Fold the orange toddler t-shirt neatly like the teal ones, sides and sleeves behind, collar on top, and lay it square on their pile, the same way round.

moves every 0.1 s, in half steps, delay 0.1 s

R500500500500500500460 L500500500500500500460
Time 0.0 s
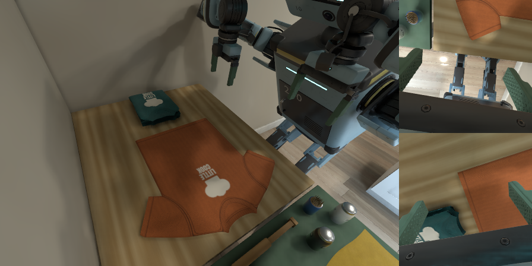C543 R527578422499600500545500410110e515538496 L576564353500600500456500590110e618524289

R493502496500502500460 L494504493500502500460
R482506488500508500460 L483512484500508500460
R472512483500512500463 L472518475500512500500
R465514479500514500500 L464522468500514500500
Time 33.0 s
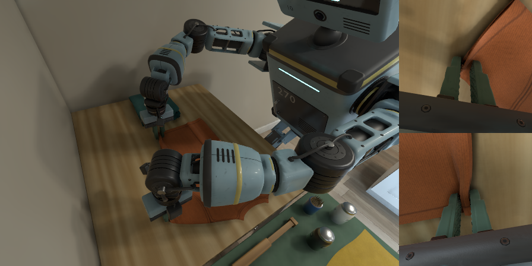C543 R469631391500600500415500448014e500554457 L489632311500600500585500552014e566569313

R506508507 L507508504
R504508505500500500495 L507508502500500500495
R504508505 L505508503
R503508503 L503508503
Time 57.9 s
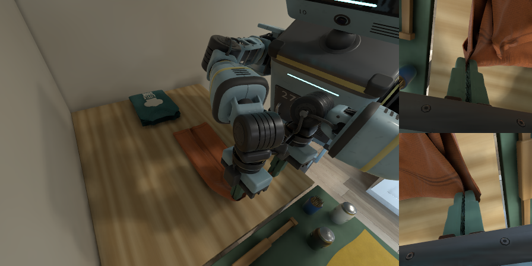C543 R531606316503600495549495413002e520549394 L562607333492599489451505587003e622554285

R500454500498500499500 L500454500497502497500
R500452500498500499500 L500452500495502497500
R499450498498500499500 L500450500
R500448500497500497500 L500448500498500499500
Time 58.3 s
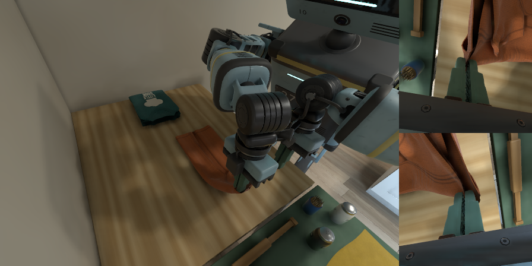C543 R531596316504600494549492413002e520544395 L562597333493599487451508587003e621548286

R500450500495500497500 L500450500498500499500
R498450501 L500450500495500497500e495464512
R500454500498500499500 L501452502e501454512
R499456498498500499500 L502456499498500499500e506446515
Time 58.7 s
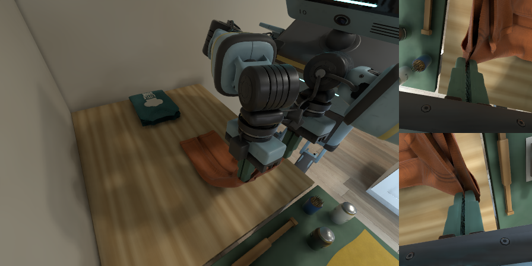C543 R531585316505599491549489413002e520539397 L562586333494599485451511587003e620542288

R499460498498500499500 L500460500498500499500
R500464500498500499500 L500466500498500499500
R500470500 L500470500498500499500
R500476500 L500476500e504478507
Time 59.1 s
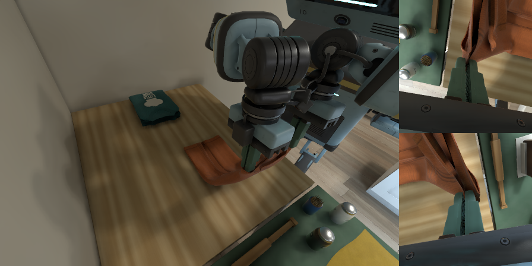C543 R531576316507599489549487414002e522535397 L562577333495598483451513586003e621533291

R500482500498500501500 L500480500e503476510
R500490500 L500490500499500498500e502486506
hold
hold
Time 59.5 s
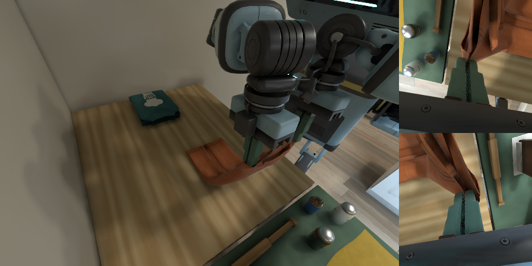C543 R531572316507599488549486414002e522534397 L562573333496598482451514586003e621529292

hold
hold
hold
hold
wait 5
